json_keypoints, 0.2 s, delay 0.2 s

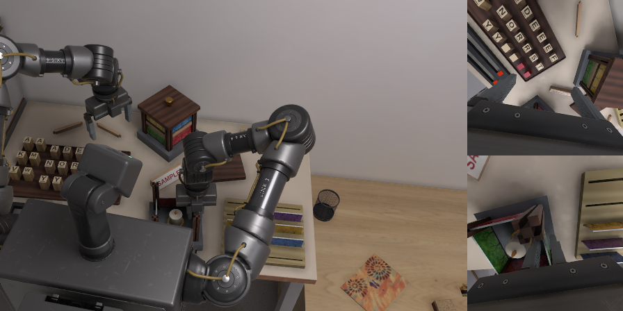R 385 -139 60, 0 0 -100, 24 -97 0, 20. L 541 150 200, 0 0 -100, 78 -62 0, 110. Base. Camera -410 -260 1266, 65 3 -76, 15 -98 10
{"right": {"points": [385.2, -138.4, 180.5, 380.2, -119.7, 60.4, 389.9, -158.3, 60.6]}, "left": {"points": [540.9, 150.1, 320.3, 591.3, 109.1, 200.3, 489.8, 190.3, 200.3]}, "base": [0.0, 0.0, 0.000]}

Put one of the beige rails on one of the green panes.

{"right": {"points": [390.3, -143.7, 217.5, 385.0, -125.2, 97.4, 395.4, -163.6, 97.6]}, "left": {"points": [540.6, 150.2, 320.5, 591.1, 109.2, 200.6, 489.6, 190.4, 200.5]}}
